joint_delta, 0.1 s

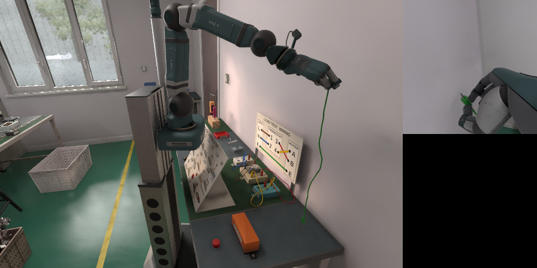R joints 30 -4 117 9 63, 554 -244 1375, 73 20 -66, 25 -97 -2, 1, tips 17 35 106, 18 58 108, 6 45 63. Torso joints 782. Base. Camera 234 -839 1491, -10 91 -40, 100 9 -4

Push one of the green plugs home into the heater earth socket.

R500500500500500499t499502500i501495497m500500500 B500500500
